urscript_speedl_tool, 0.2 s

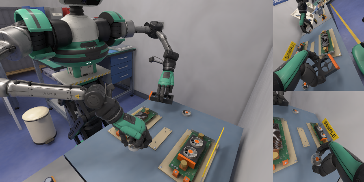R -4 390 348, 1 100 0, 100 -1 -4, 38, tips 15 19 124, 24 73 125, 6 72 125, -10 42 58, -21 41 53. L 138 390 669, 0 100 1, 32 -1 95, 51, tips 15 -12 124, 24 -78 125, 6 -78 126, -10 -42 56, -22 -41 51. Base. Camera 471, 0 47 88, 100 -1 0

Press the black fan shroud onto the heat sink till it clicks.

speedl(in_tool([-0.033, -0.179, -0.003, 0.01, -0.01, 0.43]), a=5) # right
rq_move(196) # right
set_thumb([0.002, 0.041, -0.011]) # right
set_index([-0.002, -0.018, -0.001]) # right
set_middle([0.000, -0.015, -0.007]) # right
set_ring([0.000, -0.001, -0.006]) # right
set_little([-0.003, 0.001, -0.007]) # right
speedl(in_tool([0.079, -0.141, -0.002, -0.01, -0.02, -1.00]), a=5) # left
rq_move(158) # left
set_thumb([0.000, 0.000, 0.000]) # left
set_index([0.000, 0.000, 0.000]) # left
set_middle([0.000, 0.000, 0.000]) # left
set_ring([0.000, 0.000, 0.000]) # left
set_little([0.000, 0.000, 0.000]) # left
set_base([0.000, 0.000, 0.00])
